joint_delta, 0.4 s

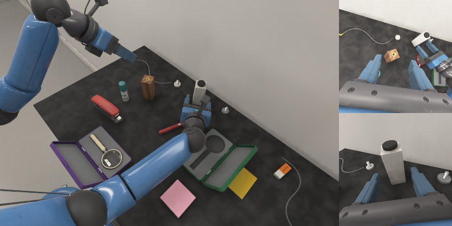R joints 11 26 63 61 -42 111, 765 -216 53, 83 44 -34, 46 -89 0, 67. L joints -21 30 109 0 -99 -163, 636 4 231, 60 -23 -76, -14 -97 18, 61. Torso joints 669. Base. Camera 333 -415 619, 46 35 -82, 64 -77 3

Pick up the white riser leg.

R492519462515516481500 L500500499500501500500 B500500500
